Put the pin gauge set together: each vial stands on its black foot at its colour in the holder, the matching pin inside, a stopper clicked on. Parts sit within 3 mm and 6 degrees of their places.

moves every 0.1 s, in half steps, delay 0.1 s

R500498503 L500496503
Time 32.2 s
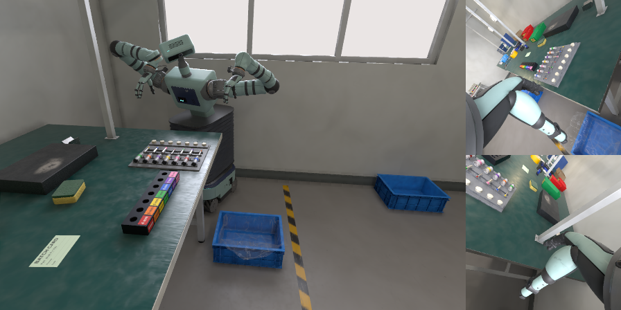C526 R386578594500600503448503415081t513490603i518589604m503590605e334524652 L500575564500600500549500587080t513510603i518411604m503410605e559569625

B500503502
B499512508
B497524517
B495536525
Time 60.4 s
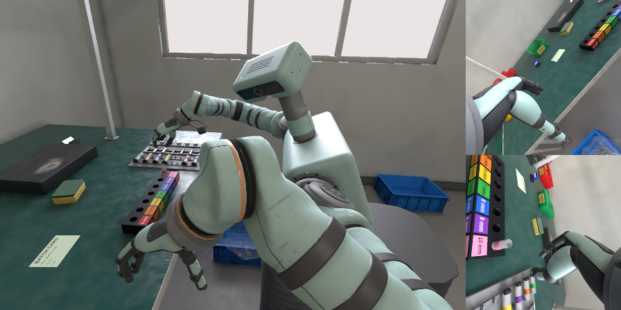C526 R438592459467591524416483449014t512521604i513558605m506536562e509577521 L479575310500600500598500480080t513510603i518411604m503410605e556569272

R479512558450524480500
R480518557448524481500
R480522557448524481500
R480526557451524481500
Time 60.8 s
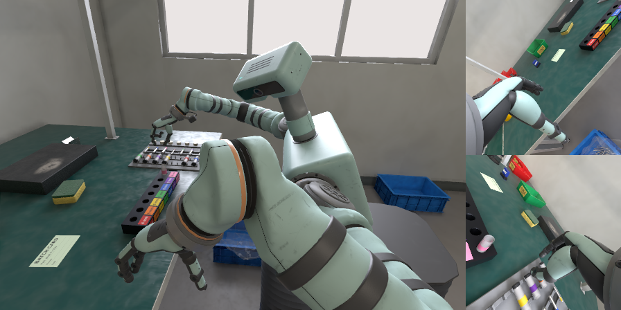C526 R434595470483598490406481473014t512521604i513558605m506536562e517581526 L479575310500600500598500480080t513510603i518411604m503410605e556569272

R481530554450526480500
R481534554450526480500
R481538549452524483500
R484540542458520484500
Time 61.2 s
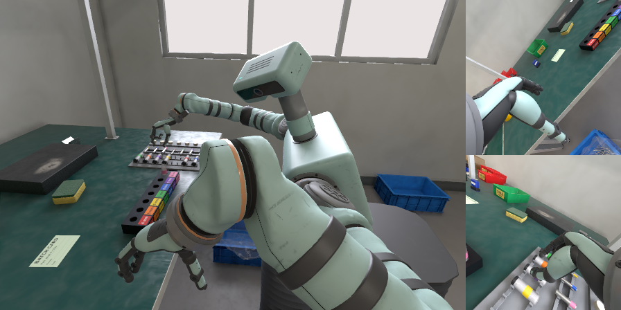C526 R429602481492589456401490497014t512521604i513558605m506536562e522586529 L479575310500600500598500480080t513510603i518411604m503410605e556569272

R490532527472514489500
R497522512484508495500
R500510503
hold
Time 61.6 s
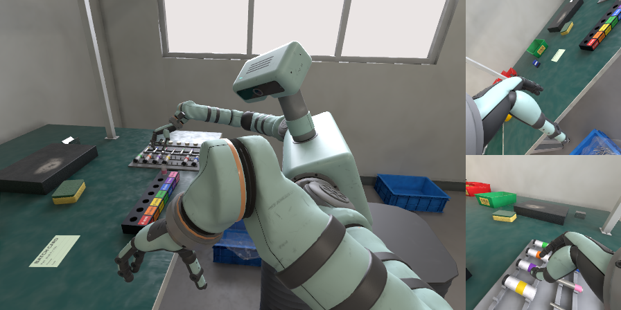C526 R426610487494576436400500510014t512521604i513558605m506536562e523592529 L479575310500600500598500480080t513510603i518411604m503410605e556569272

hold
hold
R500510493
R499522486
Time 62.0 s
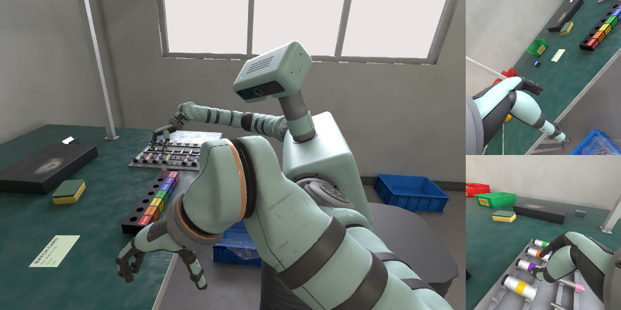C526 R426610487493577436401500510014t512521604i513558605m506536562e523592529 L479575310500600500598500480080t513510603i518411604m503410605e556569272

R499526486
R500522490
R502516493
R502508496
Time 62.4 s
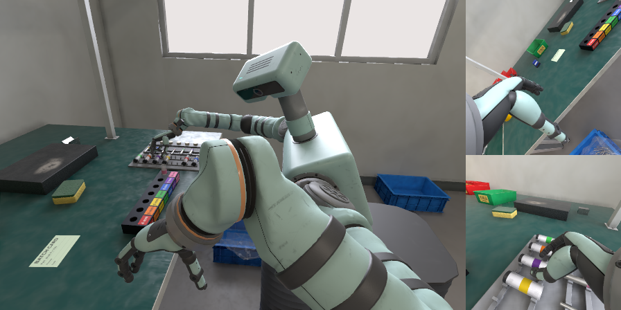C526 R426616484494577436400500510014t512521604i513558605m506536562e523595528 L479575310500600500598500480080t513510603i518411604m503410605e556569272

R502502499
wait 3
Rt500504500i499497500
hold
Ri500496500
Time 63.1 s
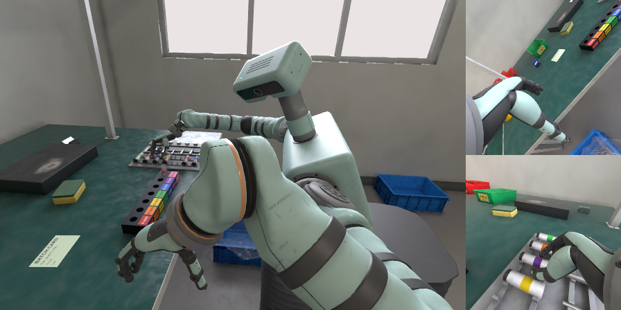C526 R426617484494577436400500510013t513521604i513558605m506536562e523596528 L479575310500600500598500480080t513510603i518411604m503410605e556569272

Rt500503500i500496500
Rt500503500i500496500
Ri500496500
Rt500499500i500499500
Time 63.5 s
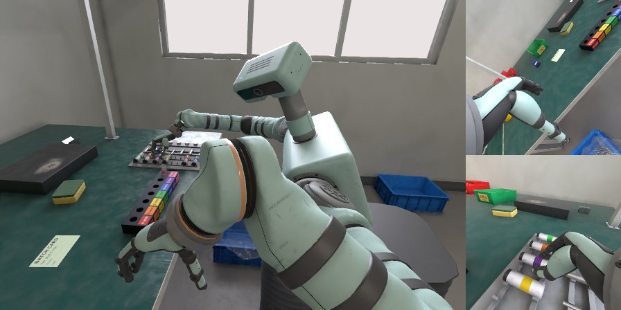C526 R426617484494577436400500510007t513525604i513554605m506536562e523596528 L479575310500600500598500480080t513510603i518411604m503410605e556569272

Rt501505499i501494498
Rt501511497i502489496m500500498
Rt502516495i503486495m500500497
Ri502487495
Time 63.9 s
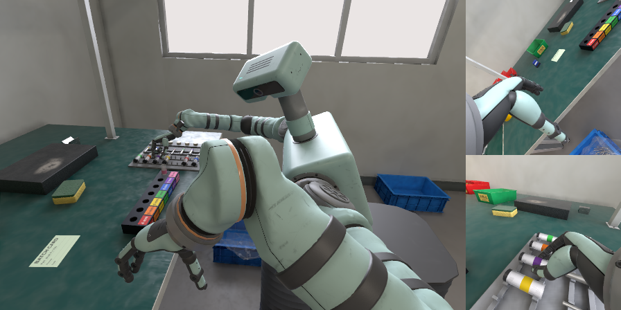C526 R426617484494577436400500510006t513526604i513551605m506536562e523596528 L479575310500600500598500480080t513510603i518411604m503410605e556569272

Rt501515495i502486495m500500497
R503486500m500500497
R503468498503498500500
R507450482515492506500m500500497
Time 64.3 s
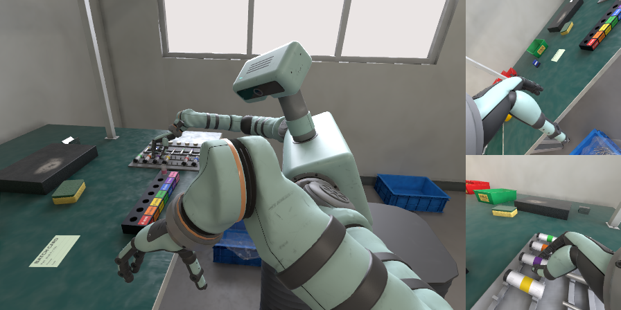C526 R426616484494577436400500510005t513527604i513551605m506536558e523596528 L479575310500600500598500480080t513510603i518411604m503410605e556569272

R515434459534482515500
R520430443546474521500
R522438436550472523500t502515495m500500498
R523448438551472525500
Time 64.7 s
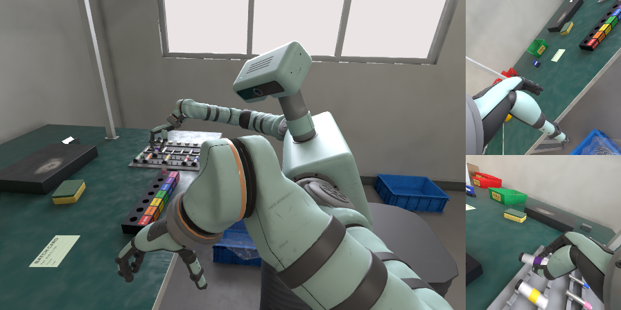C526 R428604477492588454401490496005t513527604i513551605m506536555e520588528 L479575310500600500598500480080t513510603i518411604m503410605e556569272

R523456438551472525500
R523462438551474522500m500501499
R523464438551474522500
R523470438550472523500
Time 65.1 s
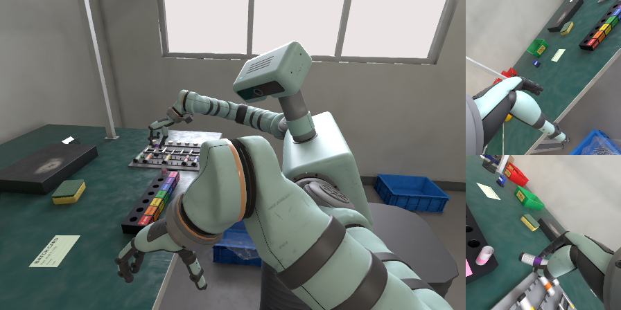C526 R432595464482598489407479470005t513527604i513551605m506537554e513581524 L479575310500600500598500480080t513510603i518411604m503410605e556569272

R523474440550472523500
R523482440550472523500
R525490439550472523500
R526502441551472522500
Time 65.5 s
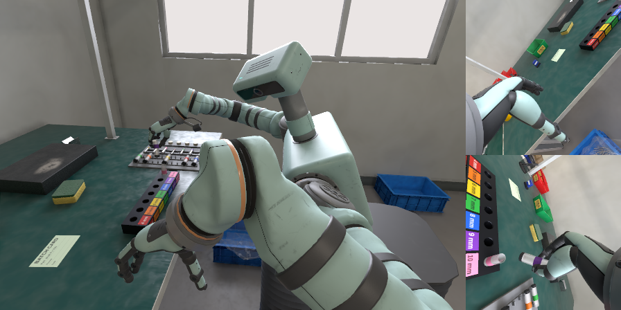C526 R436590451464591521420481443005t513527604i513551605m506537553e505576517 L479575310500600500598500480080t513510603i518411604m503410605e556569272

R526514441551474522500
R523534448544476519500
R519558461534482515500
R513562478520488510500
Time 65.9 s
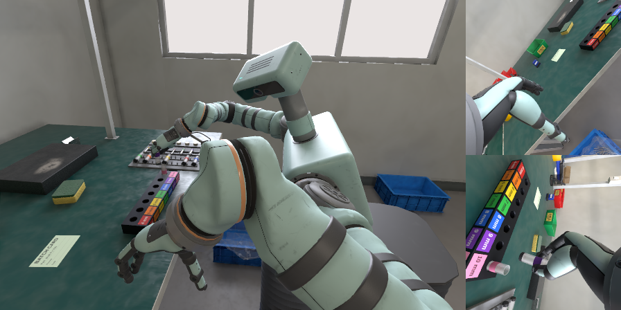C526 R440593439444571543435495424005t513527604i513551605m506537553e498576508 L479575309500600500598500480080t513510603i518411604m503410605e556569272

R506542491508494504500
R504522499
hold
hold
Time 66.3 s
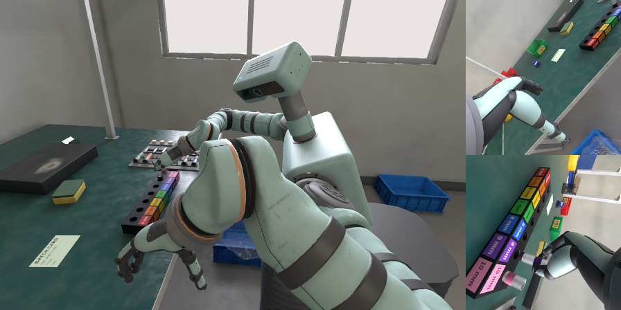C526 R441603436439564546440500420005t513527604i513551605m506537553e496582506 L479575310500600500598500480080t513510603i518411604m503410605e556569272

R501496502
hold
hold
R501500502498500501500
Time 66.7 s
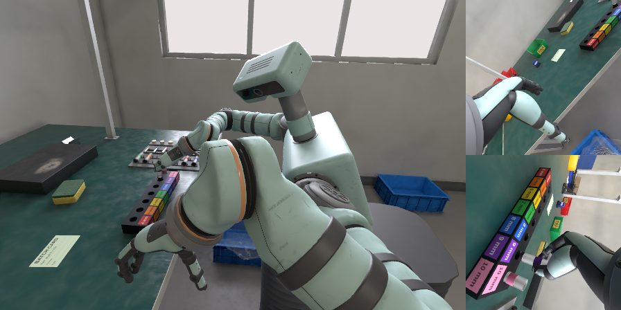C526 R441604436439564546440500420005t513527604i513551605m506537553e496582506 L479575310500600500598500480080t513510603i518411604m503410605e556569272

R500504503496500501500
R501512502
R501518502
R504522502
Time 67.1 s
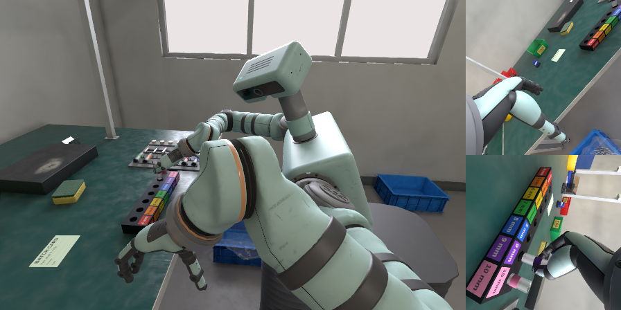C526 R441606436439565545440498420005t513527604i513551605m506537553e497584506 L479575310500600500598500480080t513510603i518411604m503410605e556569272

R504522502
R503518500
R501514502
R501506502
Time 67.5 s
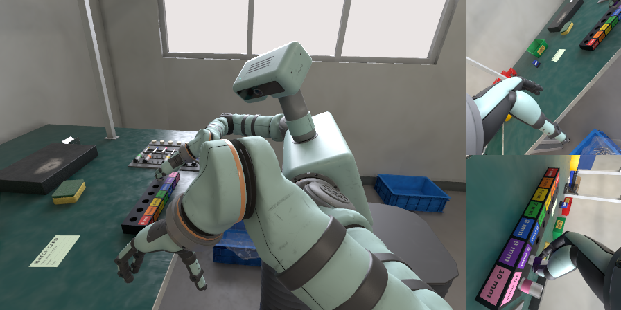C526 R441611436439565545440498420005t513527604i513551605m506537553e497588507 L479575310500600500598500480080t513510603i518411604m503410605e556569272

hold
hold
Rt501508498i501493498
Rt499500500i500499500
Rt500499500i500501500
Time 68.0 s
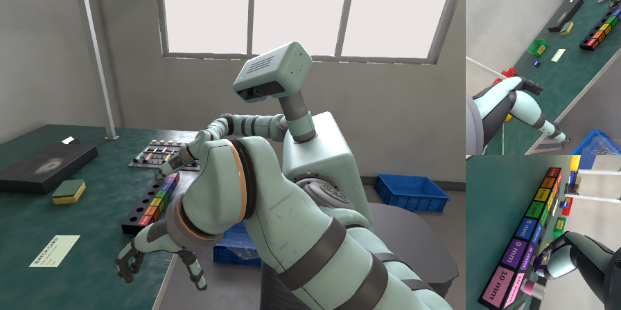C526 R441612436439565545440498420005t513527604i513552605m506537553e498588507 L479575310500600500598500480080t513510603i518411604m503410605e556569272

Rt500498500i500501500
Rt500498500i500502500
Rt500497500i500503500
hold
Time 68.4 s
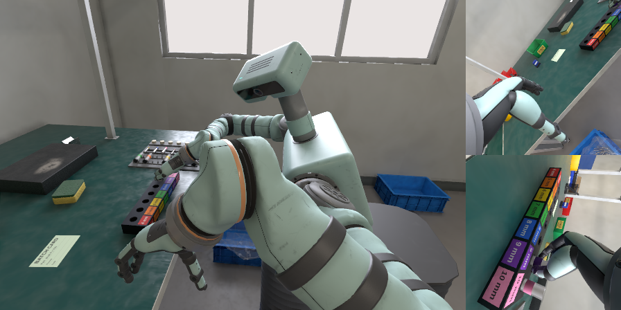C526 R441612436439565545440498420009t512524604i513554605m506537553e498588507 L479575310500600500598500480080t513510603i518411604m503410605e556569272

Ri500502500m500499503
Rt501498500i500502500m500499506
Ri500502500m500499506
R504488499m499500505
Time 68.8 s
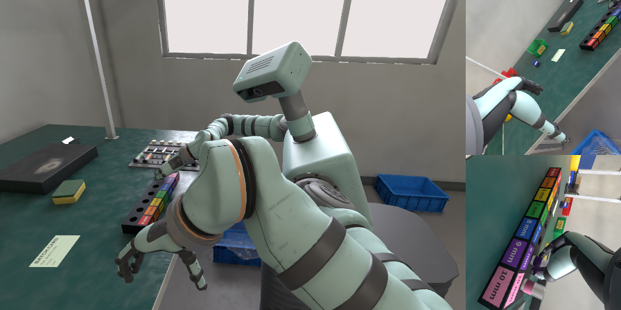C526 R441612436439565545440498420012t512522604i513556605m506536556e498588507 L479575310500600500598500480080t513510603i518411604m503410605e556569272

R508472497t500499500m499500504e495478496
R512442503493504498500m500500502
R517410520481510492500m500500502
R520410537469516485500m500501501
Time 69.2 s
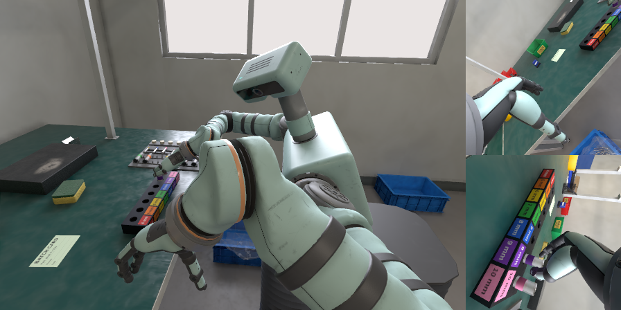C526 R442603437441568544438496422014t513521604i513558605m505536561e498580508 L479575310500600500598500480080t513510603i518411604m503410605e556569272

R524438552458522481500
R525466561452526479500
R526484565450528477500
R526496565450528477500
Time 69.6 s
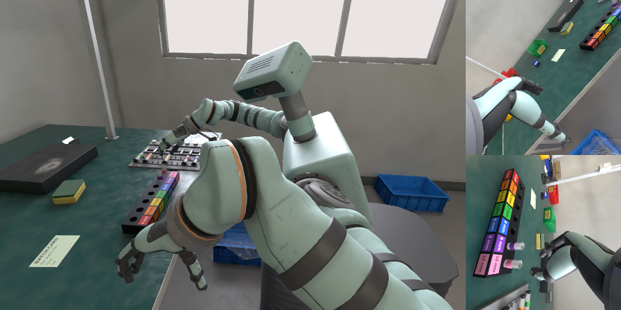C526 R447593446455584530426484434014t513521604i513558605m505537562e505575517 L479575310500600500598500480080t513510603i518411604m503410605e556569272

R525504564450526477500
R526510565450526477500
R526514565450528477500
R527518562450528477500
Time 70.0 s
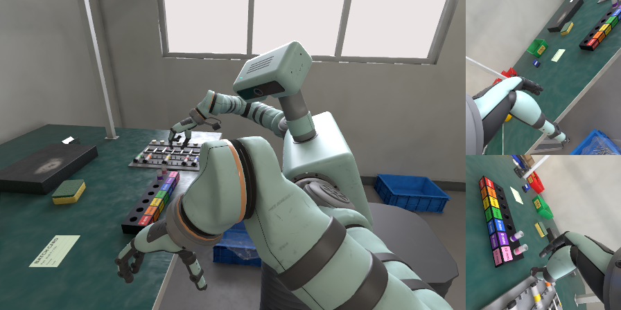C526 R454594459475597501412478459014t513521604i513558605m505537562e522576530 L479575310500600500598500480080t513510603i518411604m503410605e556569272

R528524564450526477500
R528530564450526477500
R527532562450526477500
R527536560450526477500
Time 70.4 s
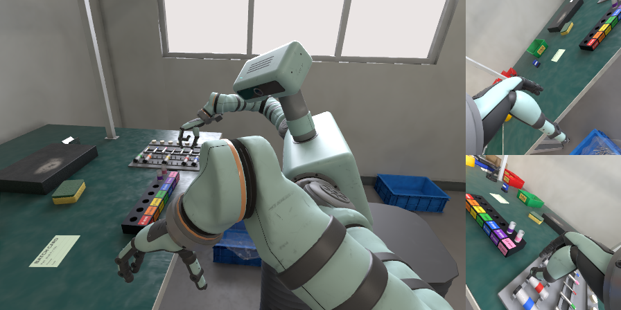C526 R460600472488594468402483486014t513521604i513558605m505537562e543573538 L479575310500600500598500480080t513510603i518411604m503410605e556569272

R527540552454524479500
R520536540464520485500
R512526523477514490500
R506516511491506494500
